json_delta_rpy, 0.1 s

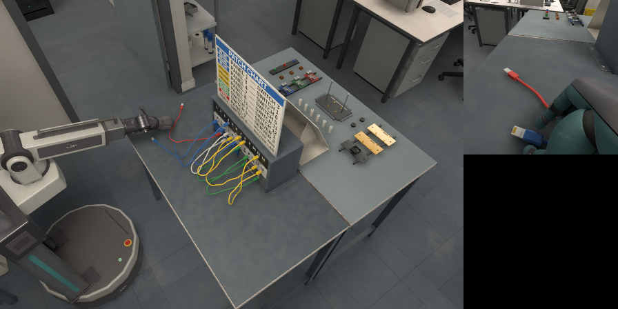R 700 -96 24, 24 47 -85, 88 -47 -1, 10, tips 15 28 122, 15 68 123, 6 37 87, -9 31 78, -19 32 71. Base. Camera 28 -1194 1400, 44 40 -80, 67 -74 0

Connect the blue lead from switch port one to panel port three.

{"arm": {"position": {"x": 0.2, "y": -0.2, "z": -2.4}, "grip": 0.11}}
